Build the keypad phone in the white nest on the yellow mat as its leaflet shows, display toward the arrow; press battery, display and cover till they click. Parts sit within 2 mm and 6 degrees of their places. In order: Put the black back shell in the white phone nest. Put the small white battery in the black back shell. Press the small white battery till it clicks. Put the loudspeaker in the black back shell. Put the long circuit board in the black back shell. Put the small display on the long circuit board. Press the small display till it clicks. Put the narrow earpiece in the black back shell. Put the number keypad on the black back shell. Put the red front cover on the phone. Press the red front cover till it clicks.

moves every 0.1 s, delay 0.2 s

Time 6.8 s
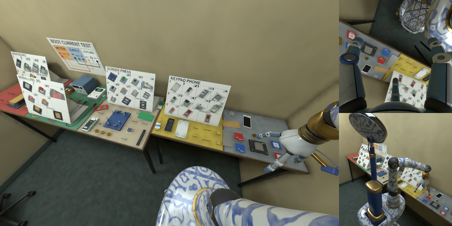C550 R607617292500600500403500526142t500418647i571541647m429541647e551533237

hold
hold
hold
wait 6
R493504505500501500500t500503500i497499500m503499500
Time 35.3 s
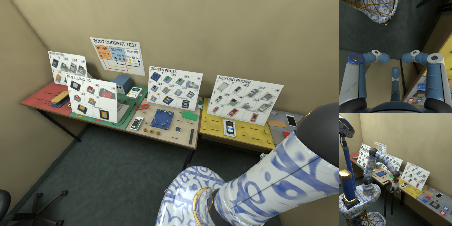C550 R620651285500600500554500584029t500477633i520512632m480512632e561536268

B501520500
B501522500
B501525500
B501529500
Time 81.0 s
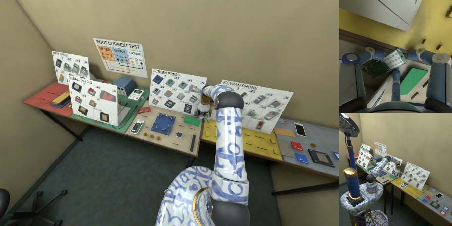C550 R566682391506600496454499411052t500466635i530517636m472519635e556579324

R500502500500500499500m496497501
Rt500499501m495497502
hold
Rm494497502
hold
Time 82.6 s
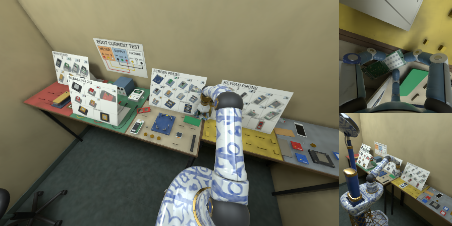C550 R566683391506600496454499411043t500469634i524514632m475516632e556579325

R500499500t500504498i497498500m505496499
R501497500
R501496500
R501496499500501500500
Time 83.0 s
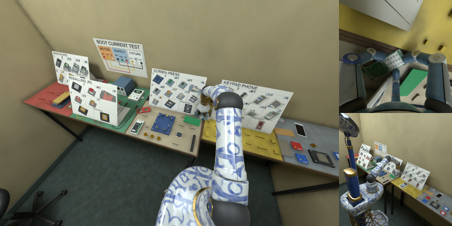C550 R566682391506600496454499411039t500469633i520512631m477515632e556579324

R501497497500503500500
R503497496500504500500t500503499i499500500m503497499
R504497494500506500500t500502501i503502502m497501502
R504498494500506500500t500501501
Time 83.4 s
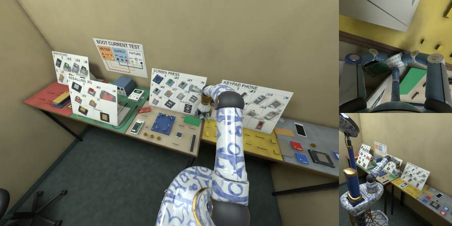C550 R567681391506600496451499413032t500473632i519511631m480512631e556578324

hold
hold
R499498501500498500500
R498497501500497499500t500494500i506503500m495503500
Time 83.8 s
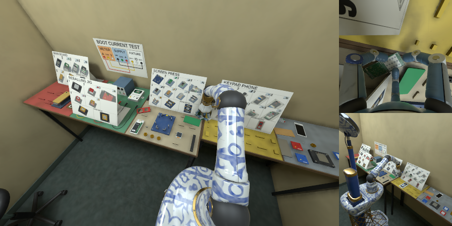C550 R568680389506600495446499416035t500474633i522513633m478513633e556576323

R498497502501496499500t500491504i509505504m492505504
R497498502501495499500
R497499502501495499500t500495503
R497499502500496499500
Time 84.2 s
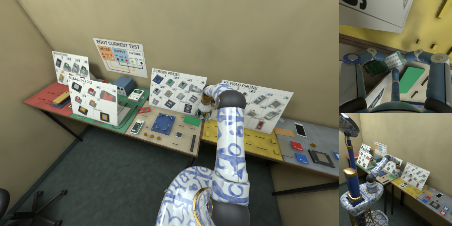C550 R567679390507600496451501413051t500466636i529517636m471517636e556575323

R499500501500498499500
R500500500
hold
hold
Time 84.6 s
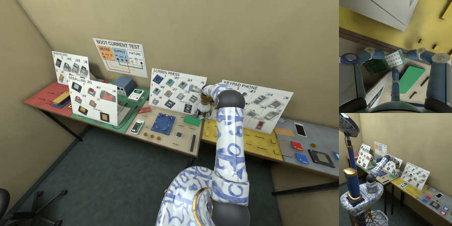C550 R567679390509600497454501411055t500465637i531518637m470518637e555575323

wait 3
R500501501500499500500
R499503501
R499504501500499500500
R499504501500499500500
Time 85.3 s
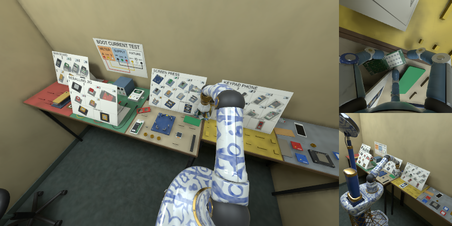C550 R566680390509600497455501411055t500465637i531518637m470518637e555575323

R499503500
R500502500
R500501500
hold
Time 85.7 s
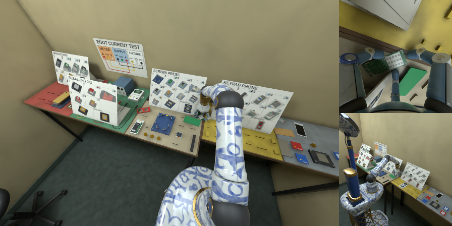C550 R566681391509600497456501410055t500465637i531518637m470518637e555577323

hold
hold
Rm499500501
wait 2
R500503500t500506496i496498496m504497496
R500506500t500505496
hold
Ri496498499m504498500
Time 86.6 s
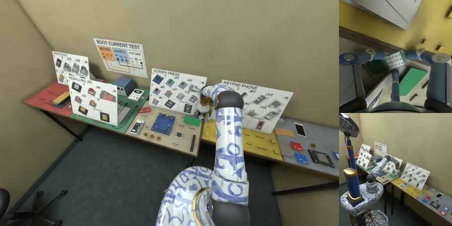C550 R566682391508600497456501410048t500469634i528516634m472516633e555577324

Rt500496503m500500501
Rt500498503i498499499m501499500
Rt500501501i497498498m503498499
Rt500503498i496498498m505497498
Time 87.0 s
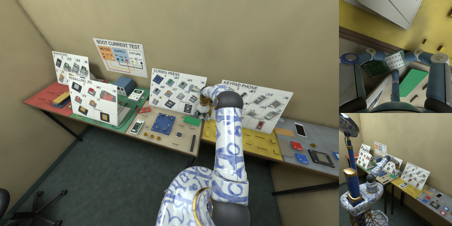C550 R566682391508600497456501410046t500467634i525515633m473515632e555577324

Rt500503498
R501500499t500503498
R501498499i499499500
R501497500
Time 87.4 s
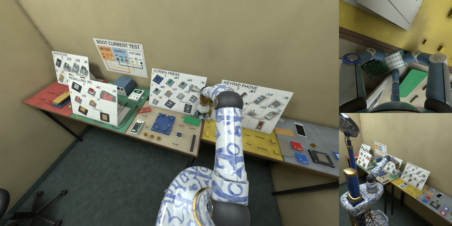C550 R566683391509600497456501410041t500468634i522513631m475515632e555577324

R501496500
R501497499500501500500
R502498497500503500500
R503498495500505500500
